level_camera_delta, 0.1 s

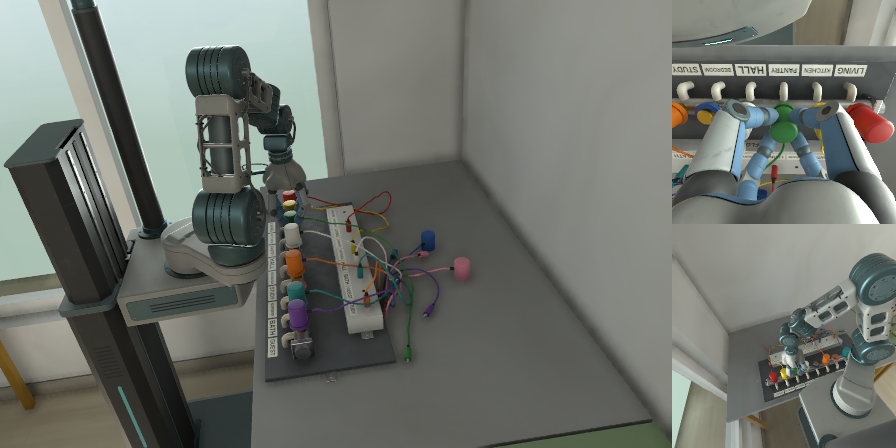R -186 685 1193, 0 100 -1, 62 0 78, 27, tips 0 -23 156, 23 0 157, 0 23 157, -24 0 157. Base. Camera 782, -5 52 85, 100 10 0

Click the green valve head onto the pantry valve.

R500512499500500500485t500530481i454500462m500452463r546500464 B500500500
